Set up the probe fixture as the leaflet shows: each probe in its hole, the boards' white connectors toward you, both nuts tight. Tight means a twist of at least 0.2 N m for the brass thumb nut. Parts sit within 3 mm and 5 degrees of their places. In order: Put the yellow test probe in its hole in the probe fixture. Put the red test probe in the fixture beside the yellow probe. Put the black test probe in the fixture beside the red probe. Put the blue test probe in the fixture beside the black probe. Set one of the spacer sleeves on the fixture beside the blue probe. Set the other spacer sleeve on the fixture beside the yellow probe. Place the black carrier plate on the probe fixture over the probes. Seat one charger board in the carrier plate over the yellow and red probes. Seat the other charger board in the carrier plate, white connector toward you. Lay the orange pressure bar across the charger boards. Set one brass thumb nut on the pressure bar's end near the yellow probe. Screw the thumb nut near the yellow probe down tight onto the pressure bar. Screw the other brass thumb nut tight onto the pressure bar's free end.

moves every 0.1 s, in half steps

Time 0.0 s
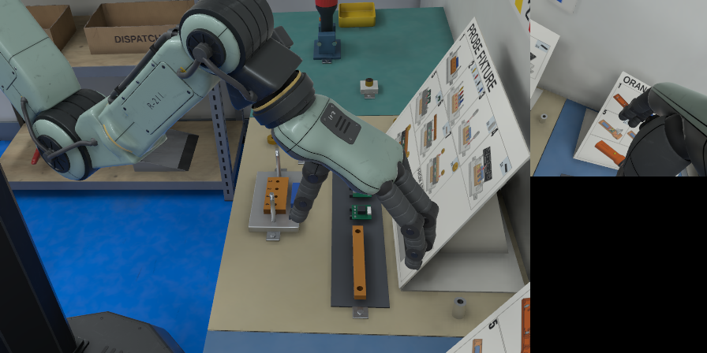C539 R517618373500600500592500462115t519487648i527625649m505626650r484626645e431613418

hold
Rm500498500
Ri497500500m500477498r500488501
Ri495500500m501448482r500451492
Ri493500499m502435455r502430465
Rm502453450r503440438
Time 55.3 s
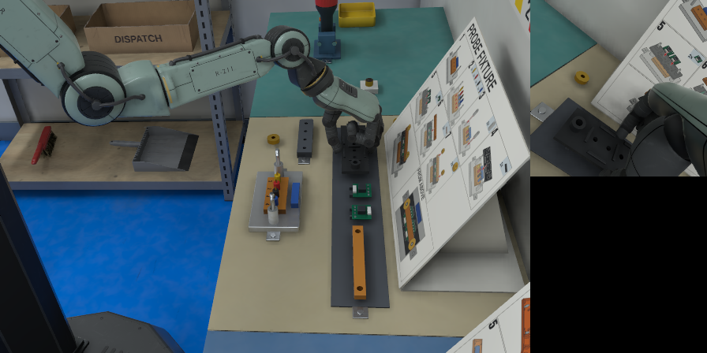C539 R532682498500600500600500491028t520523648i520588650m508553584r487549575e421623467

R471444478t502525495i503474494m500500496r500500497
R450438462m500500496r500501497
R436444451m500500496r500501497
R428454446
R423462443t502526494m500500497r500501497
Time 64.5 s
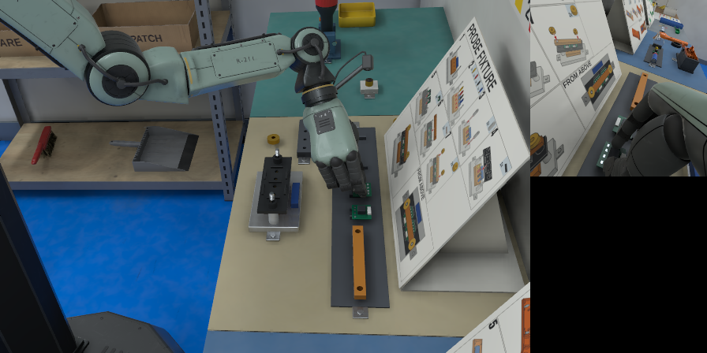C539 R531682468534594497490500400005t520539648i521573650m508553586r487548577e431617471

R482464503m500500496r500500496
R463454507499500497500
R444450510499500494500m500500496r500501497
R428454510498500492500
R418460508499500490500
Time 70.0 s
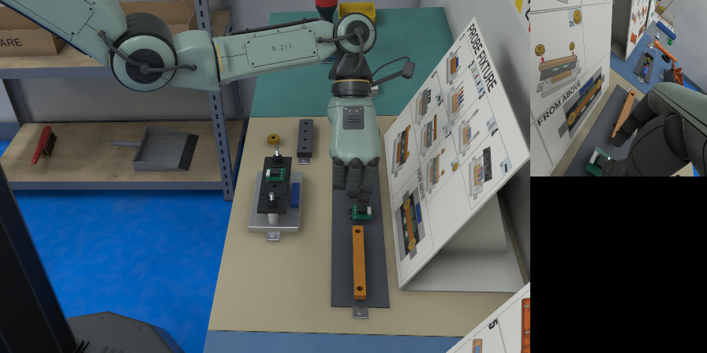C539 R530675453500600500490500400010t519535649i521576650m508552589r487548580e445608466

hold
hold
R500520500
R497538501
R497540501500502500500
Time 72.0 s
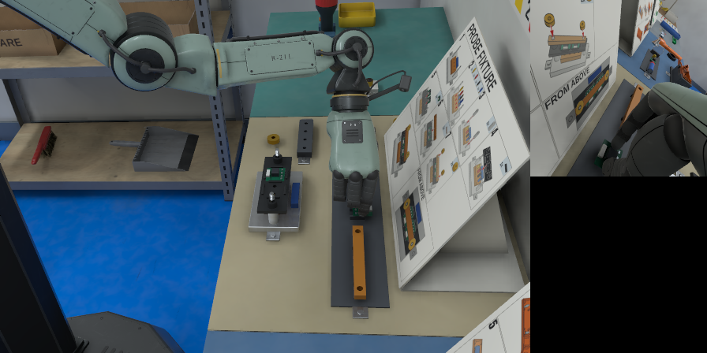C539 R530680454500600500494500400006t520537649i521572650m508553586r487548576e445608466

R492464502500468504500m500500496r500501497
R487470502500454504500
R485472502500446504500
R482472503498440503500
R478474505498438503500
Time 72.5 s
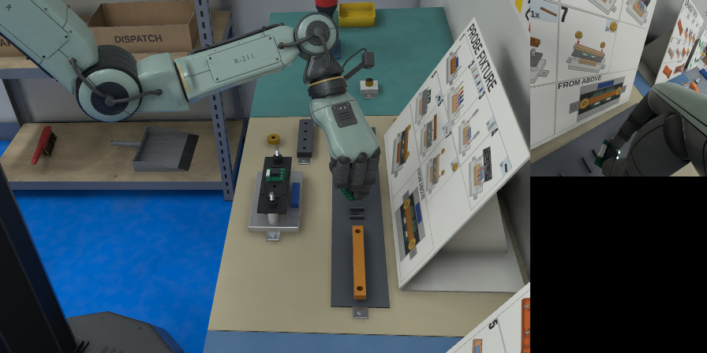C539 R526672454496600498541500409006t520537649i521572650m508553582r487549573e430619463

R475476506497438505500
R474478505497438505500
R471480505498438503500m500500499r500500499
R470482507498438503500
R467484508496438502500
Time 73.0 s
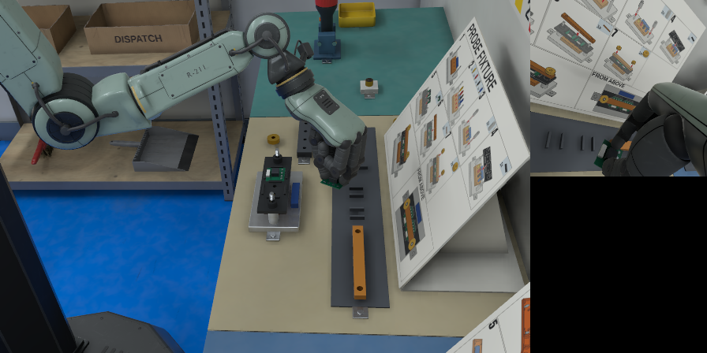C539 R518666456495600492585500448006t520537649i521572650m508553581r487549573e412628458

R465488507496440502500
R465490507496442502500
R465490507494442501500
R465492507496442500500
R465494507497444501500
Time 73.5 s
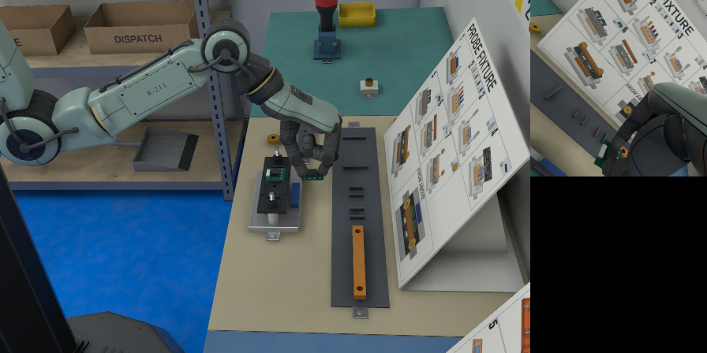C539 R508663458501599485600499501006t520537649i521572650m508553581r487549572e397631454

R465496507497444501500
R466498505496444500500
R466500505496446500500
R468502506497446501500
R469504504497444501500
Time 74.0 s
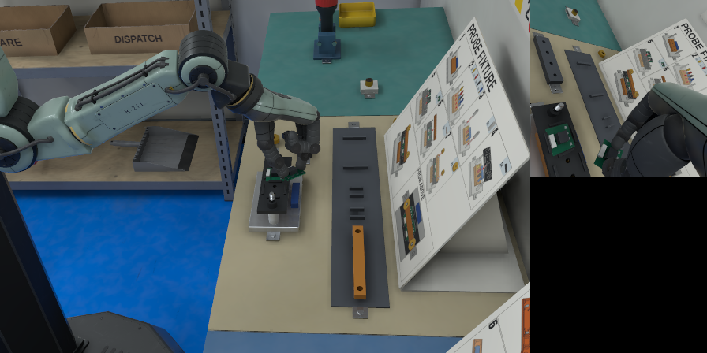C539 R500662459510598484586500552006t520537649i521572650m508553581r487549572e389633452

R470506503497442498500
R472508504497442498500
R474510505497440498500
R477512502497438498500
R481516500498436499500
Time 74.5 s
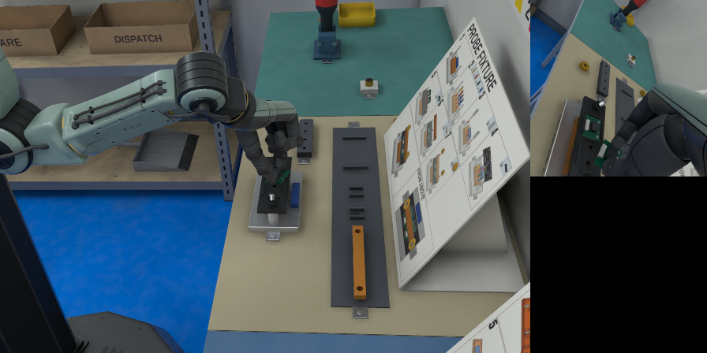C539 R493665461522597489543500590006t520537649i521572650m508553581r487549572e390632450

R486520500498434499500
R491526499498448499500
R496532500500466500500
R497524501500484500500
R500508500499496502500
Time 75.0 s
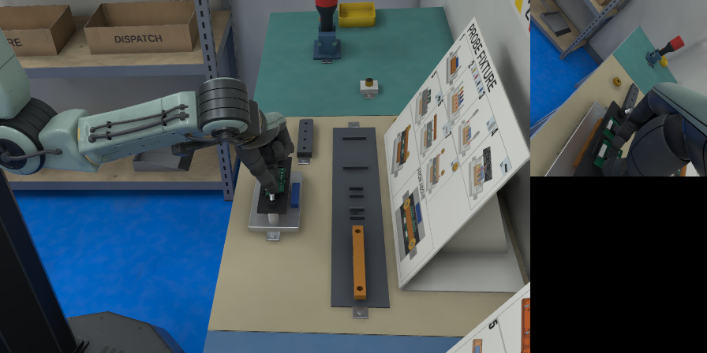C539 R491671461526596497510500599006t520537649i521572650m508553581r487549572e396632449

R500500500
R500500500
hold
hold
R501500503501500503500
R501500506
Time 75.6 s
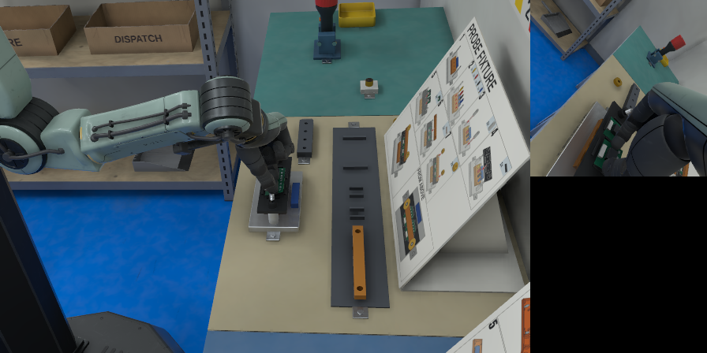C539 R491671461525597497510500599006t520537649i521572650m508553581r487549572e397632448

R501500506500500504500
R501502503
R497504501502500501500
R493506500
R493506500
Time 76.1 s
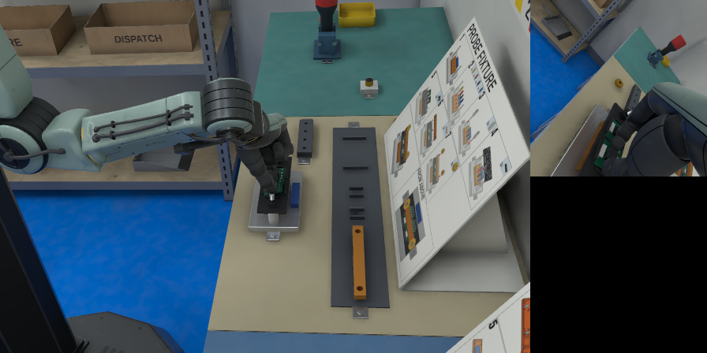C539 R491672462523597498510500599006t520537649i521572650m508553581r487549572e397631449

hold
hold
hold
Rt500503499i500498499m500500501r500500501
Rt500500499i500503499m500499504r500499504
Rt500496500i499507500m500498505r500499507
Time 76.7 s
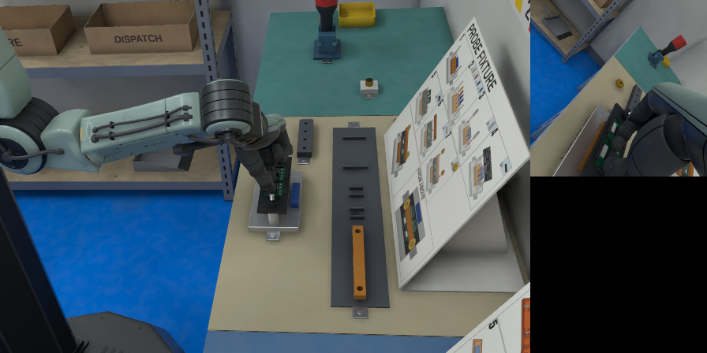C539 R490672462523597498510500599005t520538648i521572649m509552584r487549575e396632449

Ri499509501m500498505
Rt500494501i499508501m499500503
Rt500497500i499505500m499501502
Ri499501500
Rm500501502
R500500500i500499500
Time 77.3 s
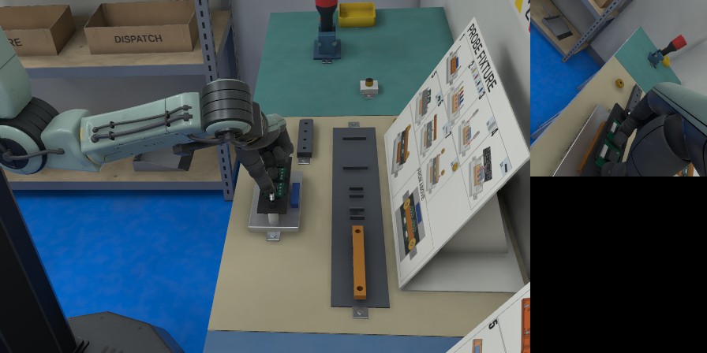C539 R490672462523597498510500599015t519532648i520581650m508552589r487548579e396632449

hold
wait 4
R500484500
R501464498500502500500
R506452490501518503500
R516448477501538506500
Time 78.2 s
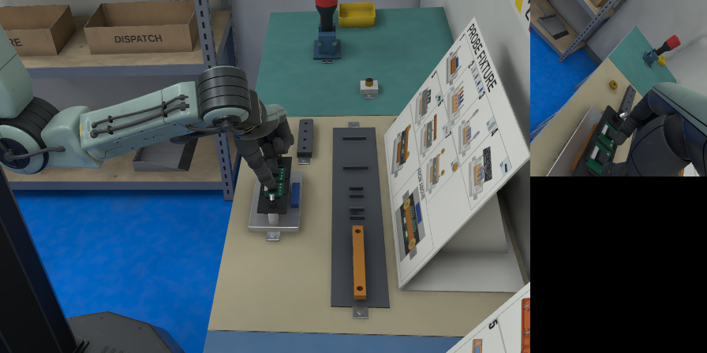C539 R491666461522597496516500599015t519532648i520580650m508552590r487548579e397631448

R531456461502556508500
R545470446504568509500
R557484434505574510500
R565496430506574509500
R568506429507574507500
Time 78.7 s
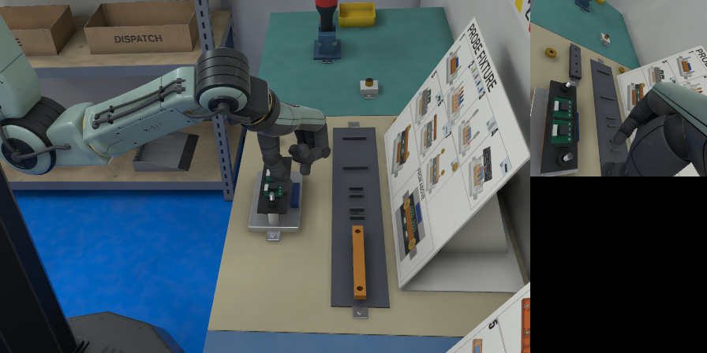C539 R503659446508599491571500571015t519532648i520580650m508552590r487548579e402630446

R567514426509576505500
R566524428508574503500
R561534432506570501500
R554546439507566500500
R548556450507560497500
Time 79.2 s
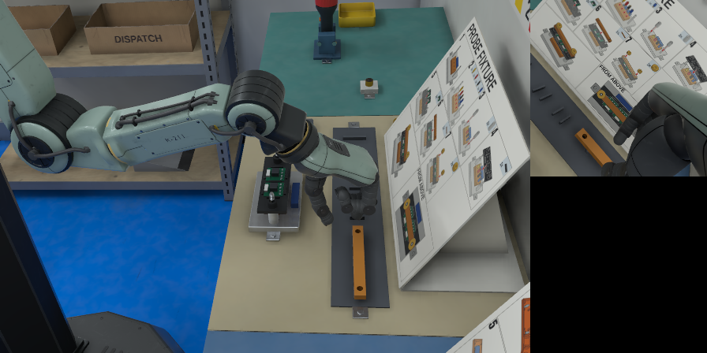C539 R520666427499600498599501510015t519532648i520580650m508552590r487548579e411628443

R532556468504540498500
R514546485501520498500
R503528495
R499512502
hold
